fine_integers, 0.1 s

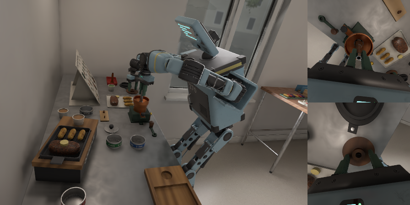R 425 -407 28, 0 0 -100, -90 -44 0, 56. L 482 -8 172, 0 0 -100, 44 -90 1, 16. Base. Camera 858 1019 637, -37 -83 -43, -93 33 16
42535,-40652,2777,26633,-16633,72,5634,48213,-825,17241,30538,7153,57,1591,0,0,0

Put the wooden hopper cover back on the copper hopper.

42549,-40659,2355,26637,-16638,97,1634,48116,-804,15000,30550,7150,54,20,7,9,0
